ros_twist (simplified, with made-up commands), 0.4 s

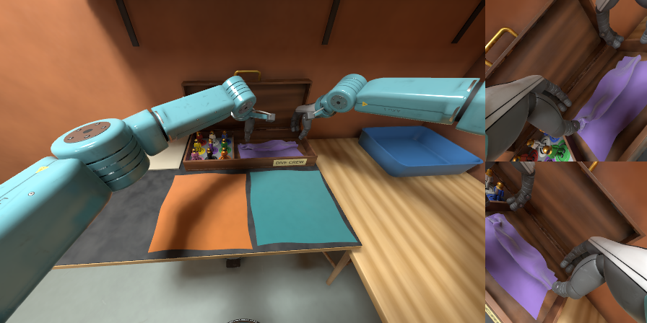R 692 -238 93, 9 2 -100, 97 22 10, 32, tips 15 24 124, 21 70 125, 4 70 126. L 689 -52 92, 9 -2 -100, -98 20 -9, 31, tips 15 -24 124, 21 -70 125, 4 -70 125. Base. Head -3 43. Camera 185 -4 426, 73 -4 -68, -5 -100 0

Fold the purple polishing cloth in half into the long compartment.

right_twist: {linear: {x: 0.005, y: -0.001, z: 0.010}, angular: {x: -0.01, y: 0.03, z: 0.00}}
right_gripper: {position: 0.032}
right_thumb: {thumb_x: 0.000, thumb_y: 0.000, thumb_z: 0.000}
right_index: {index_x: 0.000, index_y: 0.000, index_z: 0.000}
right_middle: {middle_x: 0.000, middle_y: 0.000, middle_z: 0.000}
left_twist: {linear: {x: 0.004, y: 0.002, z: 0.012}, angular: {x: 0.00, y: 0.03, z: 0.00}}
left_gripper: {position: 0.032}
left_thumb: {thumb_x: 0.000, thumb_y: 0.000, thumb_z: 0.000}
left_index: {index_x: 0.000, index_y: 0.000, index_z: 0.000}
left_middle: {middle_x: 0.000, middle_y: 0.000, middle_z: 0.000}
cmd_vel: {linear: {x: 0.000, y: 0.000}, angular: {z: 0.000}}
head: {pan: 0.00, tilt: 0.00}
